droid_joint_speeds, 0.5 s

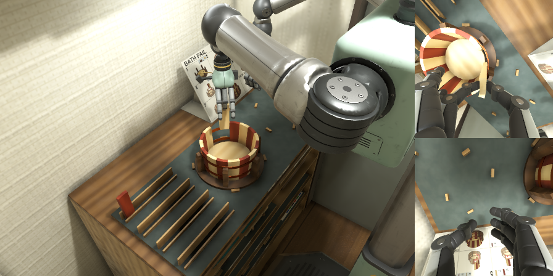R joints 98 39 -118 91 -66 6 53, 563 -262 199, 0 0 -100, 3 100 0, 24, tips 0 -22 145, 23 20 146, 0 20 146, -23 20 146. L joints 99 -12 -124 59 -70 29 -62, 560 -42 219, -10 10 -99, 72 -67 -14, 5, tips 0 11 144, 23 -77 145, 0 -12 146, -23 -78 145. Torso joints 928. Base. Camera -62 683 951, 51 -52 -68, -74 -67 -5

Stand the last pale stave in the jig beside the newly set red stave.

[0.00, 0.00, 0.00, 0.00, 0.00, 0.00, 0.00, 0.81, 0.000, 0.000, 0.000, 0.000, 0.000, 0.000, 0.000, 0.000, 0.000, 0.000, 0.000, 0.000, -0.22, -0.06, -0.11, -0.15, 0.12, -0.08, -0.01, 1.00, 0.000, 0.000, 0.000, 0.000, 0.000, 0.000, 0.000, 0.000, 0.000, 0.000, 0.000, 0.000, 0.000, 0.000, 0.000, 0.000]
